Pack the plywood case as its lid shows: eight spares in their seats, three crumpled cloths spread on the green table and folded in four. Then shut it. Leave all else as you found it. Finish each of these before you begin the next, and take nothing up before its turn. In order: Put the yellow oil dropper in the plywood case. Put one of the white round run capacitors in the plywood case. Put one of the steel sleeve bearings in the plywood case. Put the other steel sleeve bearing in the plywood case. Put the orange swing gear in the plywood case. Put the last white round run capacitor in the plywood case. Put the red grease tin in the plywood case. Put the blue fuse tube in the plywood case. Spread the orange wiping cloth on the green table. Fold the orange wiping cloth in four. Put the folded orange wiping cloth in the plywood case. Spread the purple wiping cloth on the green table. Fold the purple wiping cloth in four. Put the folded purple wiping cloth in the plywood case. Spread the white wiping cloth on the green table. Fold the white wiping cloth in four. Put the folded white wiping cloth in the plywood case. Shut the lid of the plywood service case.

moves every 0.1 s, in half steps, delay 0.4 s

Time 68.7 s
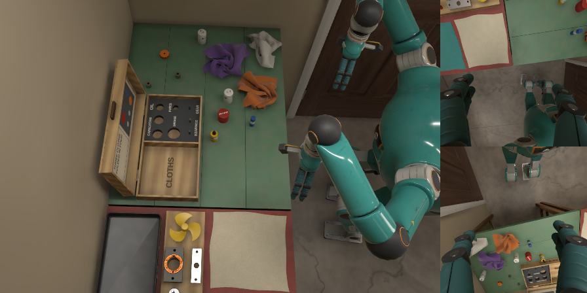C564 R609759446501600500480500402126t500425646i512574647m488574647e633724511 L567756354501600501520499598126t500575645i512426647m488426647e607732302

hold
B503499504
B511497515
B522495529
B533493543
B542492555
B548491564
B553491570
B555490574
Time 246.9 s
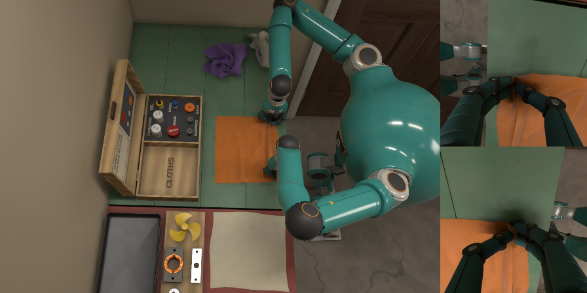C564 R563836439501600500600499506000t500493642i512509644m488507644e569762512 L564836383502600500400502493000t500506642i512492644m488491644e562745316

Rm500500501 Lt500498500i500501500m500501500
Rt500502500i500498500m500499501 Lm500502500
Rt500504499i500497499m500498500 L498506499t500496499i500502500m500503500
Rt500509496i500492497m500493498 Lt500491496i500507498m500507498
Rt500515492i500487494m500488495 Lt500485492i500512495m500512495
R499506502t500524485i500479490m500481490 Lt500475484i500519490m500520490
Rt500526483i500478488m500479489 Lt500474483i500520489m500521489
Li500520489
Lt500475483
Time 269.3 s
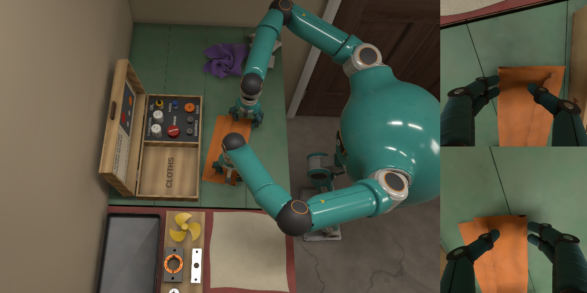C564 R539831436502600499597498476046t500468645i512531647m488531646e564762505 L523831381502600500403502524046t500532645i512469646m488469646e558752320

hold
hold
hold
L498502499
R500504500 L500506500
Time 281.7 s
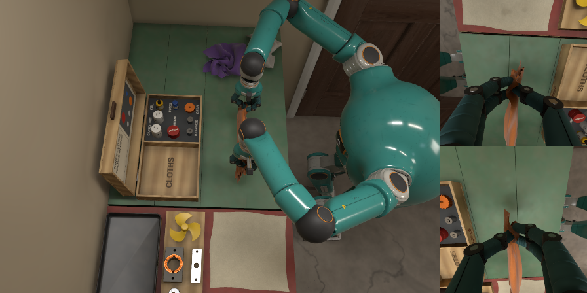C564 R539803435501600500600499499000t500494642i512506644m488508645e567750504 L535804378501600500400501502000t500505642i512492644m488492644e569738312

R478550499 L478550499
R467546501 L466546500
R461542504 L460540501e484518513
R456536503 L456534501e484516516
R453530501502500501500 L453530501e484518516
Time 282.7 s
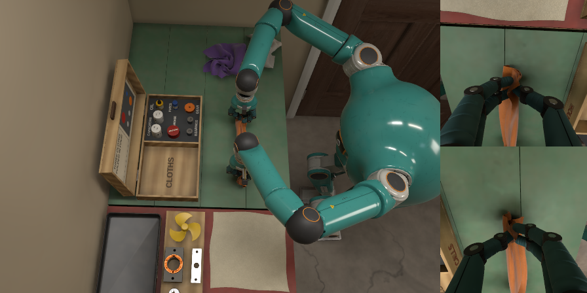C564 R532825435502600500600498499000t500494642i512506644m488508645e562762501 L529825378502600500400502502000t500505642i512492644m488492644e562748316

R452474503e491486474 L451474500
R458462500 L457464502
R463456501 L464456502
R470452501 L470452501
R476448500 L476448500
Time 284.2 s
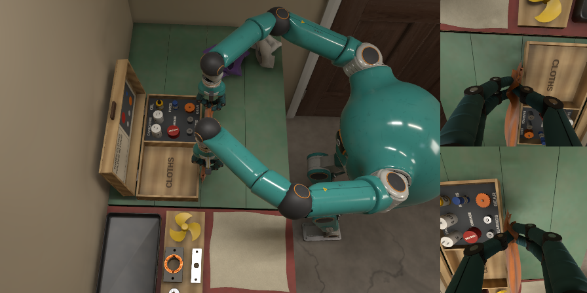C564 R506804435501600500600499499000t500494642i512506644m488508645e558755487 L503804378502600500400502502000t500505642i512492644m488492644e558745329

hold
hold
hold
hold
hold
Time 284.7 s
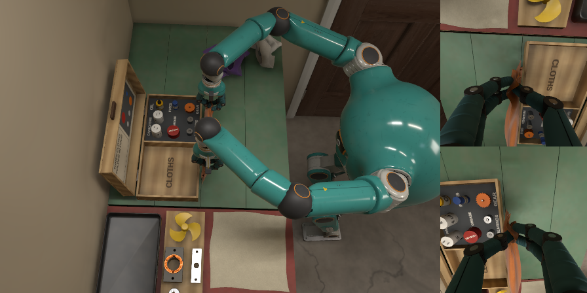C564 R506804435501600500600499499000t500494642i512506644m488508645e558755487 L503804378501600500400502502000t500505642i512492644m488492644e558745329

hold
hold
hold
hold
hold
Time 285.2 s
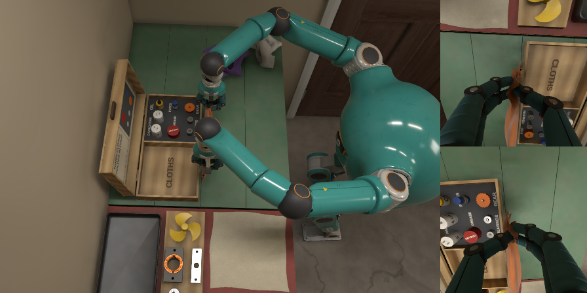C564 R506804435501600500600499499000t500494642i512506644m488508645e558755487 L503804378502600500400502502000t500505642i512492644m488492644e558745329

hold
hold
hold
hold
hold
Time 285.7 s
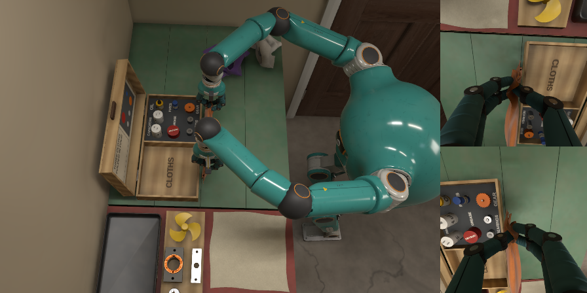C564 R506804435501600500600499499000t500494642i512506644m488508645e558755487 L503804378502600500400502502000t500505642i512492644m488492644e558745329

hold
R502510501 L503510500
R506522502 L506522499
R509532501e500506510 L508534499
R512538501 L511538498
R514538500 L516540499
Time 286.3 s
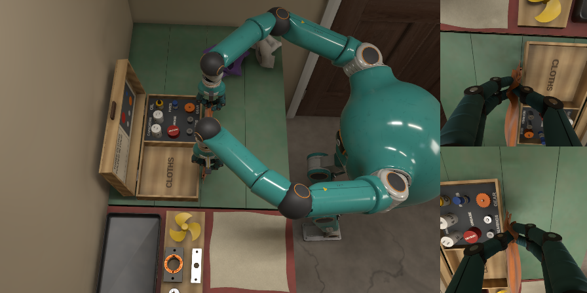C564 R506804435501600500600499499000t500494642i512506644m488508645e558755487 L503804378501600500400501502000t500505642i512492644m488492644e558746329

R519540501 L520540499
R523536499 L523536499501498498500
R527534500 L526532498
R530532499 L528532498
R532528500 L533530499e507498483
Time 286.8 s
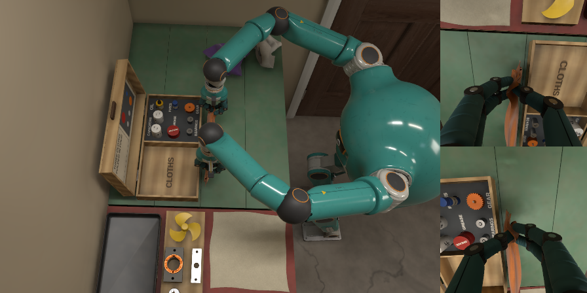C564 R509813435501600500600499499000t500494642i512506644m488508645e558759491 L506813378502600499400502502000t500505642i512492644m488492644e558749326

R533528499 L534528500
R534526500e505502513 L534524500
R534524500 L534524500
R536524498 L536526498
R537524499 L536524498
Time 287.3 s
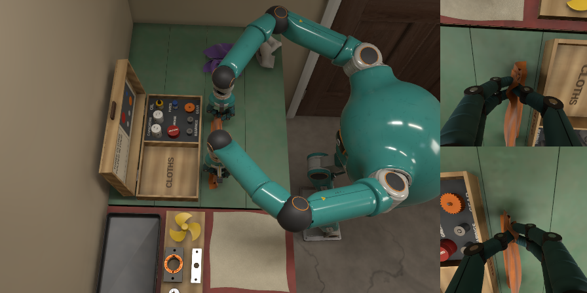C564 R517822435501600500600499499000t500494642i512506644m488508645e560762496 L514822378502600500400502501000t500505642i512492644m488492644e559749321

R537522499 L537522499
R537520499 L538520498
R539518500 L538518498
R540516499 L540516499
R540514499 L540512499
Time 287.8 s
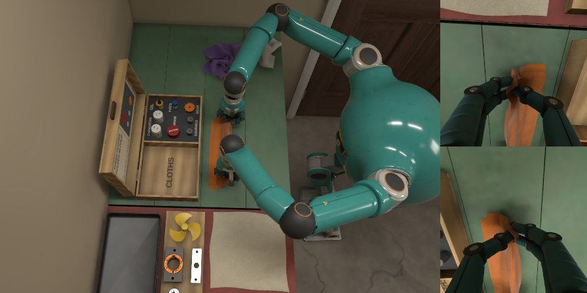C564 R526828435501600500600499499000t500494642i512506644m488508645e561763500 L523829378502600500400502501000t500505642i512492644m488492644e560750317

R533510499e506496509 L534508500
R524506500e504496505 L524506500
Re502496501 L513504499
R504502501 L503502500500500500500
R500500500
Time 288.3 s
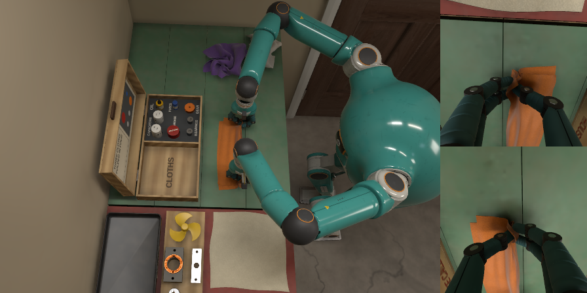C564 R537833435501600500600499499000t500494642i512506644m488508645e563764504 L534833378502600500400502501000t500505642i512492644m488492644e562750314

hold
Rt500522486i500483491m500480490 Lt500478486i500519490m500519490
R503500500t500517490i500487494m500484493 L503500500t500483490i500515493m500514493
R506500499t500514493i500489496m500487495 L506502499t500486493i500513495m500512495
R507500500t500509496i500493498m500491497 L507500500t500491496i500508497m500508497
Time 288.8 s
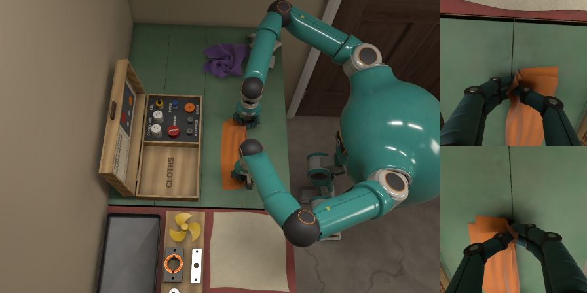C564 R539833435501600500600499498000t500494642i512506644m488508645e563763504 L536833378502600500400502501000t500505642i512492644m488492644e562750313

R507500500t500498501i500503501m500501500 L507500500t500503501i500499500m500498500
R507500500t500488503i500510502m500509501 L507500500t500512503i500492502m500491502
R507500500t500489503i500509502m500507501 L507500500
R507500500t500485502i500513501m500512501 L507500500t500515502i500488501m500488501
R507500500t500494501i500505501m500505501 L507500500t500506501i500495500m500495500
R507500500t500492500i500508500m500508500 L507500500t500508500i500492500m500492500
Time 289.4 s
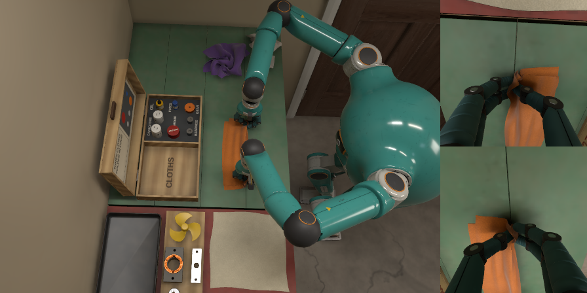C564 R541833435501600500600499498000t500493643i512508645m488509645e563763504 L537834378502600500400502501000t500507643i512490645m488491645e562750313

R507500500t500497500i500504500m500504500 L507500500t500504500i500496500m500496500
R506500499t500493500i500508500m500508500 L507500500t500507500i500493500m500493500
R506500499498500499500t500497500i500504500m500504500 L508500499t500504500i500496500m500496500
R507500500t500493500i500507500m500507500 L506500499t500506500i500493500m500493500
R507500500t500497500i500503500m500503500 L506500499i500496500m500496500
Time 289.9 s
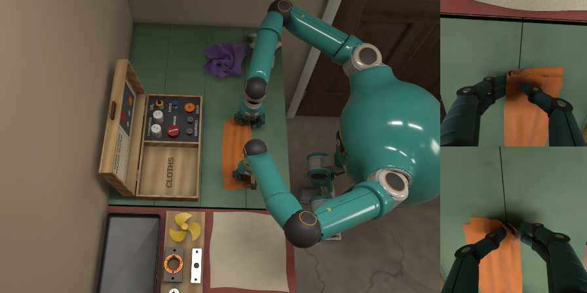C564 R543833435501600500600499498027t500477646i512521647m488521646e564763505 L539834378502600500400502501027t500523645i512479646m488479646e563750312

R508500499t500492500i500507500m500508500 L507500500500502500500t500507500i500493500m500493500e503492500
R507500500m500506500 L507500500
R504500501 Li500496500
Rm500502500
L500500500
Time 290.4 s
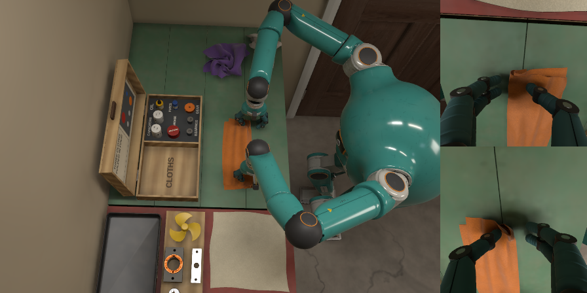C564 R544833435502600500600498498041t500470646i512529647m488529647e564763506 L541834378502600500400502501043t500531645i512471647m488471647e563749312

Ri500501500
R500498500t500501500i500499500m500499500 L500498500t500499500i500501500m500501500
R501486498t500505499i500496499m500497499 L503488500t500496500i500503500m500503500
R501472498t500502500i500499500m500498500 L503474500t500498500i500501500m500501500
R500460500t500505499i500496499m500496499 L500460500t500495499i500504499m500504499
R497452500t500499500i500501500m500500501 L497452500t500501500i500499500m500499500
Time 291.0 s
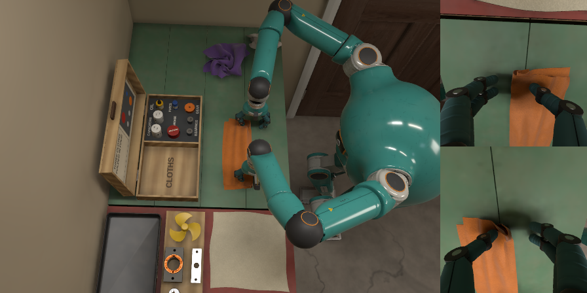C564 R545833435502600500600498498052t500465646i512533647m488534647e564763506 L542834378502600500400502502051t500535645i512467646m488467646e563749312

R494448501 L496448499t500501500i500499500m500499500
R494450501e507470497 L493450500
R494458501 L494460501
R496470499 L496470499
R497484500 L498484499
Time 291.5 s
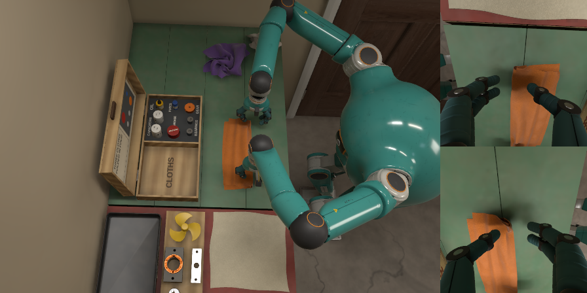C564 R545823435502600500600498499047t500468645i512531646m488532647e565759506 L542823378502600500400502502047t500532645i512468646m488468646e566744310

hold
R500500500
hold
R498502499m500499499 L499502502
R492508494t500504500i500497500m500496499 L491508506t500496500i500503500m500503500
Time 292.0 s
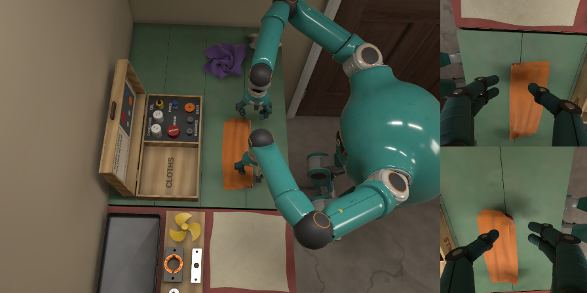C564 R544816435502600500600498499048t500467645i512532646m488532647e566755506 L541816378502600500400502502048t500533645i512468646m488468646e567742310

R482516490t500502501m500498500 L483514510t500498500
R475522487t500507499i500495499m500495499 L475522512t500493499i500506499m500506499e486506520
R470524484t500502500i500498500m500498500 L470526515t500498500i500502500m500502500
R468526480502500501500t500506499i500496500m500496500 L468526517t500494499i500504500m500504500
R468528480t500500501i500498501m500499501 L467526519500500503500t500500501i500501501m500501501
R467528481t500505499i500497500m500497500 L468528517t500495500i500503500m500503500
R468530483499500502500t500499500i500501500m500501500 L470530515t500501500i500499500m500499500
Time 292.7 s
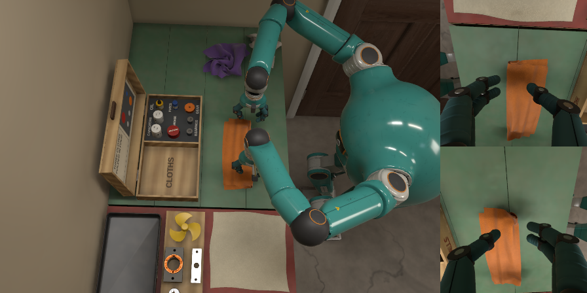C564 R540819432502600500600498499040t500471645i512528646m488528646e563757502 L537820380502600500400502502040t500528645i512472646m488472646e564744314

R475534487t500499500i500500501m500499500 L474534513t500501500i500501500m500501500
R481538492i500500501m500501500 L480538508
R488534496 L488532504
R493526500 L494524501
R497512500i500500499 L497514500
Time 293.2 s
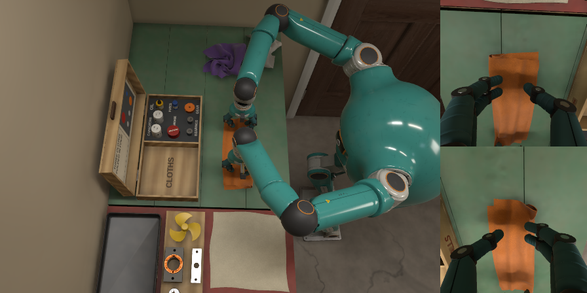C564 R531827427502600500600498499034t500474645i512526646m488526646e559763495 L528827384501600500400501502035t500525645i512474646m488474646e559749321

hold
Rm500499500 Li500499500
hold
hold
R500502500
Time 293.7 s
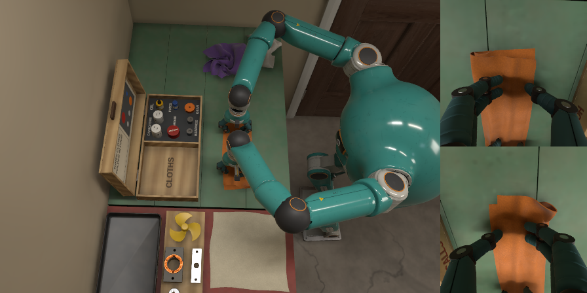C564 R529833427501600500600499499036t500473645i512526647m488527646e558766494 L526834385501600500400501502035t500527645i512475646m488474646e558752322

L500502500
R500504500
L500504500
R500504500
R502502501 L503504500
R507502500 L507502500
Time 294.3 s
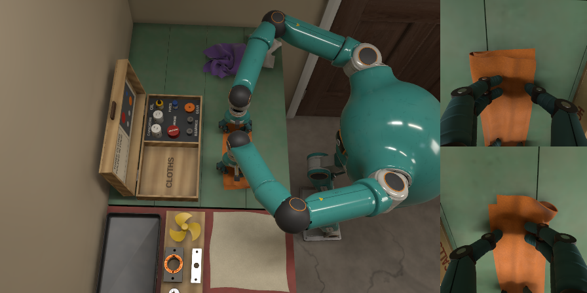C564 R529834427501600500600499499036t500473645i512526646m488526646e558766494 L526834385501600500400501502036t500527645i512474646m488474646e558752322

R514504500 L514502500
R524502500m500501500 L524502500m500499500
R533502499i500501501m500502501 L533504499
R536502498i500501501 L536504498
R536502498 L536502498
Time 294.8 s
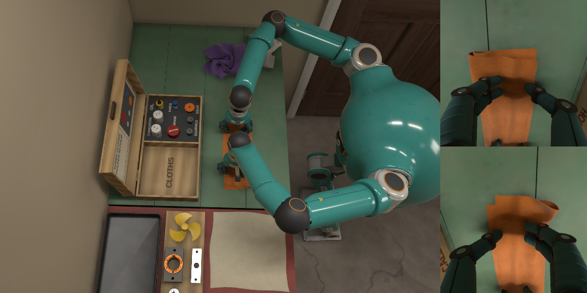C564 R530834427501600500600499499035t500473645i512526646m488525646e558766495 L528835385501600500400501502036t500527645i512474646m488475646e558752322

R534502500m500503501 L534502500t500500501
R534502500 L534502500
R536502498i500502501 L536502498i500500501
R536502498 L536502498t500499500
R536502498i500502501m500503501 L536502498
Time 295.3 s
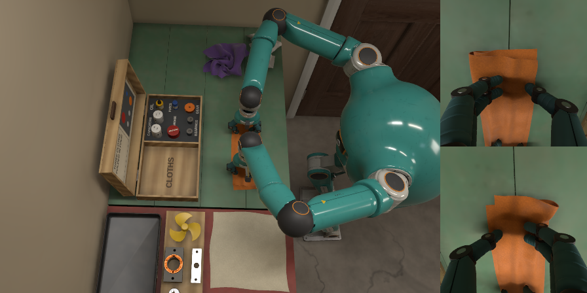C564 R539834427501600500600499499035t500473645i512525646m488525646e559766497 L536835385501600500400501502036t500528645i512474646m488474646e559751319

R536502498m500503501 L537502499
R536502498 L537502499t500499500i500499500
R536502498 L534502500
R536502498i500502500m500503500 L534502500
R536502498 L534502500t500499500
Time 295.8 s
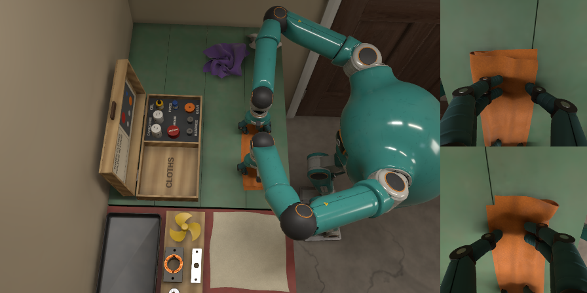C564 R549834426501600500600499499035t500473645i512525647m488526647e560766499 L546835385500600500400500502036t500528646i512475647m488474646e561749317

R537502499 L537502499
R536502498 L537502499i500499500
R536502498 L534502500
R536502498 L534502500t500499499i500498500
R536502498 L536502498
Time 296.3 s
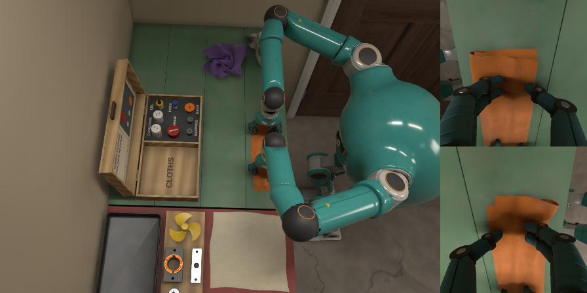C564 R558834426501600500600499499036t500473645i512526647m488527646e561765500 L555835384501600500400501502036t500527646i512475647m488474646e561749316

R534500500 L534502500
R528500498i500502501 L527500500
R520502499m500501501 L520500499
R511502498 L510502500
L504502501i500499500
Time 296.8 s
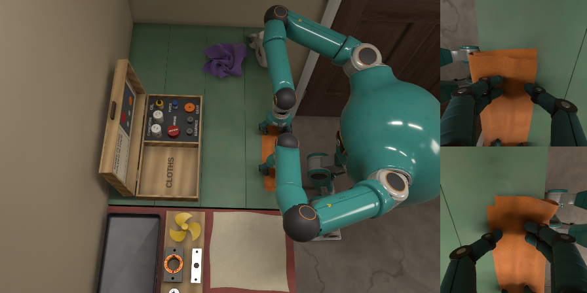C564 R567834426501600501600499499036t500473645i512526646m488527646e561765499 L564835384501600500400501502035t500526645i512474646m488474646e562748316

Lt500501500i500500501
Lt500501500i500500501
Ri500501500 Lt500501501
R500502500499500502500 Li500499500
Rm500501500 Li500499500
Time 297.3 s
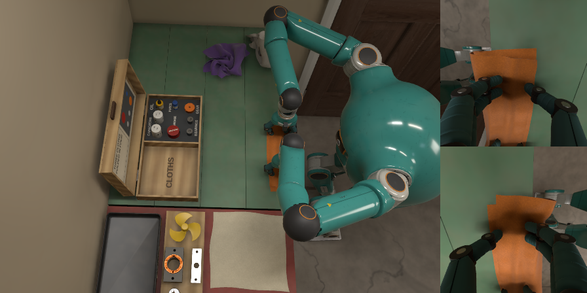C564 R570834426501600501600499499036t500473645i512526647m488526647e560765499 L567835384501600500400501502036t500527645i512474646m488474646e562748316

hold
Li500499500
hold
R493502500 L493502500
R484502501 L486502500
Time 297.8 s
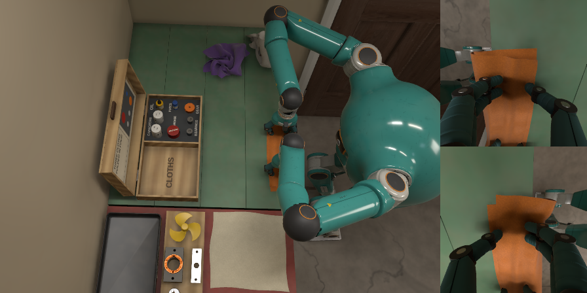C564 R570834426501600500600499499036t500473645i512526647m488526647e560765499 L567835384501600500400501502036t500527646i512474647m488474646e562748316

R474502502 L476502500
R466502500i500499500 L467502501
R460502501i500500501 L463502501
R460502501t500503499i500497499m500497499 L460502501
R462502502t500507499i500494499m500494499 L460502501i500501500m500501500
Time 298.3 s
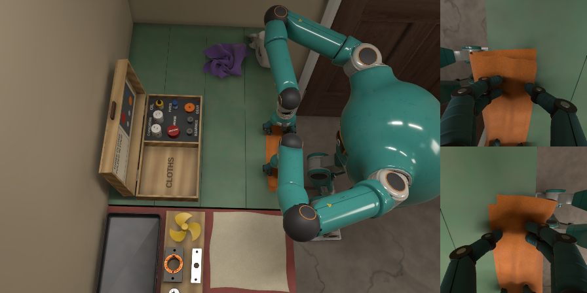C564 R568834426501600500600499499038t500473645i512528647m488527647e561766500 L565835384501600500400501502036t500527646i512473647m488474646e562748316

R462502502t500509498i500492498m500492498 L463502501
R460502501t500506499m500495499 L463502501
R463502501m500497500 L463502501
R463502501t500500501i500499501 L463502501
R463502501t500499501m500500501 L463502501t500501500
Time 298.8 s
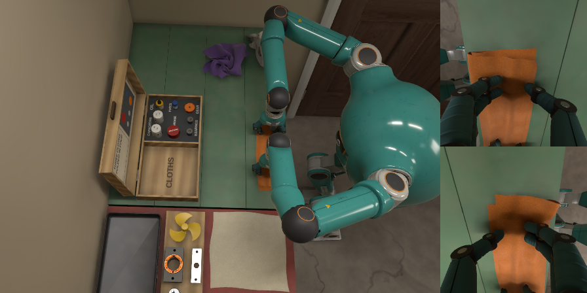C564 R558834426501600500600499499027t500479644i512523646m488523646e561767500 L555835384501600500400501502036t500527646i512473647m488474646e561750315

R463502501t500498501 L463502501i500501500
R464502502 L463502501
R462504502 L463502501
R462502502 L463502501
R462502502 L463502501
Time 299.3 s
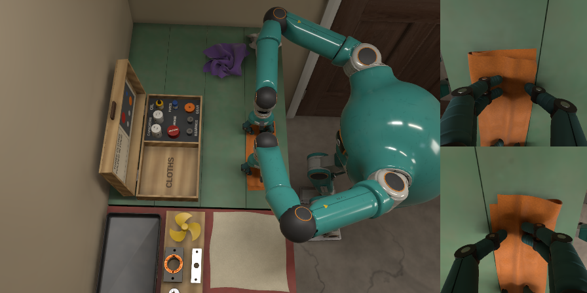C564 R548835426501600500600499499023t500480644i512521646m488521646e560768499 L545835385501600500400501502036t500527645i512474647m488474646e560752316

R463504501502500501500 L463502501
R470504501 L467502501t500502500m500500501
R477502501i500501500 L476502500
R486502502 L486502500
hold
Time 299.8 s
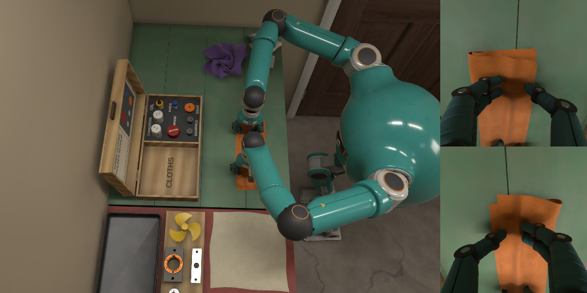C564 R538835427501600500600499499024t500480645i512521646m488521646e559769497 L536835385501600500400501502036t500527645i512474647m488474646e559754318

R497502500
Lm500501499
Lt500500501
Lt500499500
R500504500 L500502500
R507504500 L507502500i500499500
R514502500t500499501 L514502500
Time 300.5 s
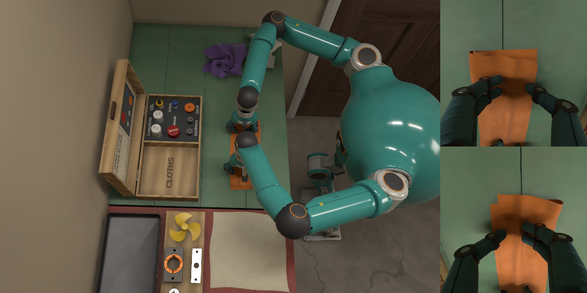C564 R535834427501600500600499499025t500480645i512522646m488521646e559769497 L532835385501600500400501502037t500528646i512474647m488474646e558755319

R527502500m500501501 L527502500i500499500
R537502499 L537502499
R543502498i500500501 L543502498m500499501
R543502498 L543502498
R543502498 L543502498i500498501
R543502498m500501500 L543502498
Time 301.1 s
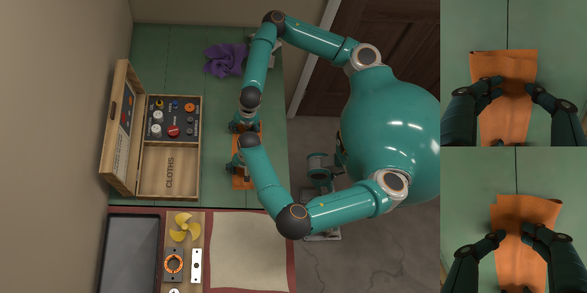C564 R539835427500600500600500499025t500479645i512521646m488520646e559769498 L536835385501600500400501502036t500528645i512475646m488475646e559754318

R543502498t500501500 L543502498m500498501
R544502499 L544502499
R544502499 L544502499t500499501
R543502498498500499500 L543502498
R543502498 L543502498m500498500
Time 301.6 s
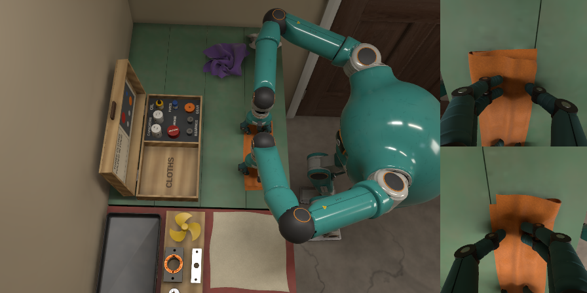C564 R550835426500600500600500499024t500478646i512520646m488519646e560769500 L547835385501600500400501502036t500528645i512474647m488475647e560753315

R543502498 L543502498
R543502498i500501500 L543502498t500499499m500498500
R543502498 L544502499
R541502497 L544502499
R541502497 L543500498
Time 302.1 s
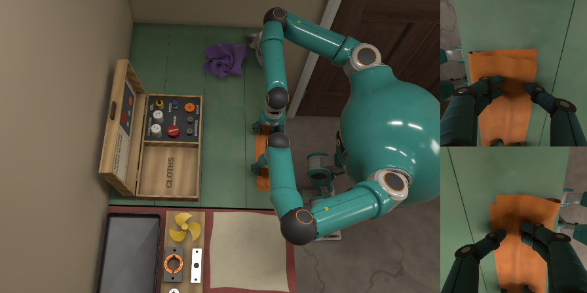C564 R561835426500600500600500499023t500479645i512520646m488520646e561769500 L558835385501600500400501502036t500527646i512474647m488474647e561752314

R536502498 L536500498
R527502500 L527502500t500501500
R517502500 L514502500m500501500
Lm500501500
L503500500i500501500
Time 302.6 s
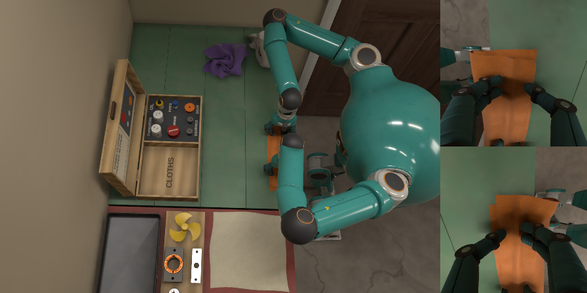C564 R572835426500600500600500499023t500479645i512519646m488520646e560769499 L569835384501600500400501502036t500526645i512474647m488473647e561751315

hold
hold
hold
hold
hold
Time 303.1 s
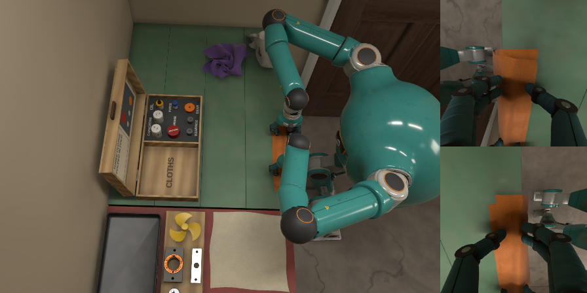C564 R575835426500600500600500499024t500479645i512520646m488520646e560769499 L572835384501600500400501502037t500527645i512473647m488474647e561751315

hold
hold
hold
hold
hold
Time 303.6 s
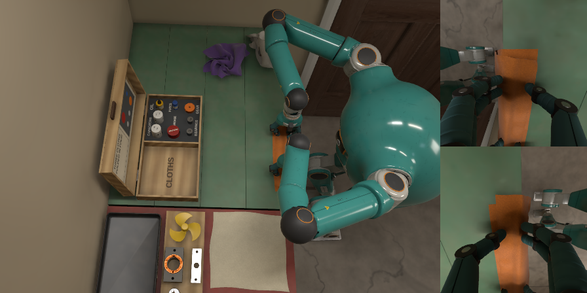C564 R575835426500600500600500499024t500479645i512520646m488520646e560769499 L572835384501600500400501502036t500527645i512474647m488474647e561751315

hold
hold
hold
hold
hold
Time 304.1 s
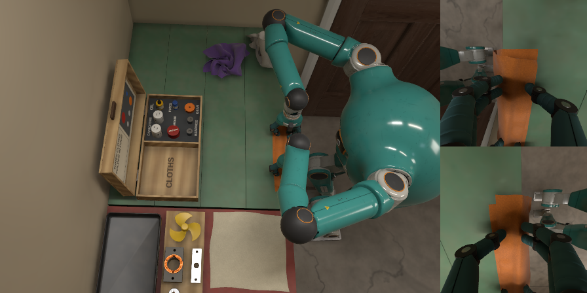C564 R575835426500600500600500499024t500479645i512520646m488520646e560769499 L572835384501600500400501502036t500527645i512474647m488474647e561751315

hold
Lt500499501
hold
hold
hold
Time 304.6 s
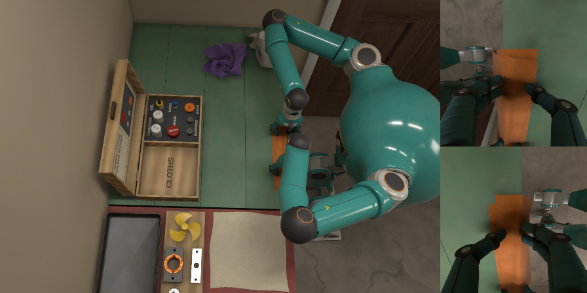C564 R575835426500600500600500499024t500479645i512520646m488520646e560769499 L572835384501600500400501502036t500527645i512474647m488474647e561751315

hold
hold
L500502500t500500499
R498502499 L497502500
R491502499 L490502500
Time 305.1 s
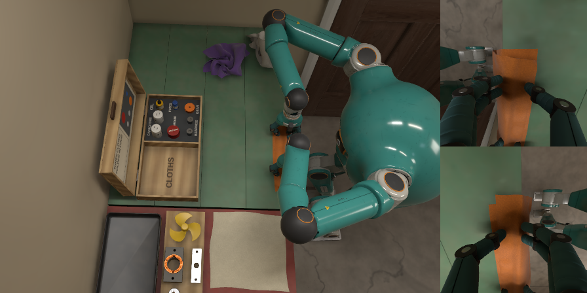C564 R575835426500600500600500499024t500479645i512520646m488520646e560769499 L572835384501600500400501502036t500527646i512474647m488474647e561751315

R483502500 L483502500
R472502502 L473502500t500501500
R462502502m500498500 L463502501t500502500i500502499
R460504501i500498500 L460504501
R460502501 L461502500t500501500i500503499
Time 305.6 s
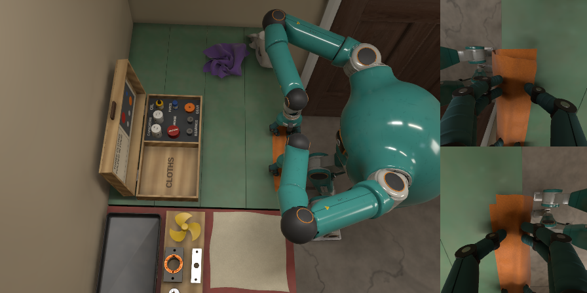C564 R574835426501600500600499499024t500480645i512522646m488521646e560769499 L571835384501600500400501502035t500526645i512473647m488474647e561751315

R463502501 L463502501m500501500
R463502501 L463502501i500502500m500502500
R463502501 L463502501
R462502502 L463502501
R462502502 L463502501t500500501
